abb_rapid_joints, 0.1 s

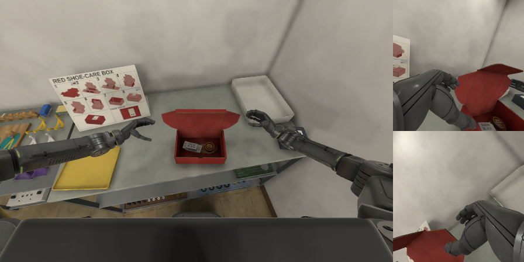R joints 40 55 -77 67 28 50 122, 543 -248 196, 9 100 1, 99 -9 5, 50, tips 12 8 105, 17 71 105, 3 71 105, -11 71 102, -23 72 92. L joints 62 68 -107 98 46 28 82, 476 201 193, 4 -89 -46, -98 6 -20, 70, tips 13 2 105, 18 -81 106, 3 -81 105, -11 -82 102, -24 -82 89. Torso joints 855. Base. Head 0 56. Camera 124 0 713, 56 0 -83, 0 -100 0
T_ROB_R: MoveAbsJ [39.5,54.5,-77.3,66.7,28.2,50.3,122.2], vmax, fine, tool0;
T_ROB_R: g_MoveTo 49.7;
T_ROB_R: Set_thumb [12.1,8.3,104.7];
T_ROB_R: Set_index [17.5,70.5,105.2];
T_ROB_R: Set_middle [3.3,70.7,105.4];
T_ROB_R: Set_ring [-10.5,70.9,102.4];
T_ROB_R: Set_little [-23.2,72.4,92.1];
T_ROB_L: MoveAbsJ [62.0,67.8,-107.2,97.8,45.8,28.1,81.5], vmax, fine, tool0;
T_ROB_L: g_MoveTo 70.4;
T_ROB_L: Set_thumb [12.5,2.1,104.6];
T_ROB_L: Set_index [17.9,-80.7,105.6];
T_ROB_L: Set_middle [3.2,-81.0,105.3];
T_ROB_L: Set_ring [-10.8,-81.7,101.9];
T_ROB_L: Set_little [-23.7,-81.7,88.8];
Set_torso [854.6];
Set_base [0.0,0.0,0.0];
Set_head [0.0,56.0];

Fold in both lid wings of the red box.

T_ROB_R: MoveAbsJ [39.5,54.7,-77.2,67.0,28.2,50.1,122.0], vmax, fine, tool0;
T_ROB_R: g_MoveTo 50.1;
T_ROB_R: Set_thumb [12.2,8.1,104.7];
T_ROB_R: Set_index [17.4,70.7,105.2];
T_ROB_R: Set_middle [3.3,70.9,105.4];
T_ROB_R: Set_ring [-10.5,71.1,102.4];
T_ROB_R: Set_little [-23.3,72.3,92.2];
T_ROB_L: MoveAbsJ [60.7,61.7,-107.8,87.3,47.7,38.8,92.3], vmax, fine, tool0;
T_ROB_L: g_MoveTo 70.5;
T_ROB_L: Set_thumb [12.9,2.8,104.6];
T_ROB_L: Set_index [17.8,-80.4,105.5];
T_ROB_L: Set_middle [3.2,-80.8,105.3];
T_ROB_L: Set_ring [-10.8,-81.4,101.9];
Set_base [0.0,-0.2,0.0];
Set_head [0.1,55.9];
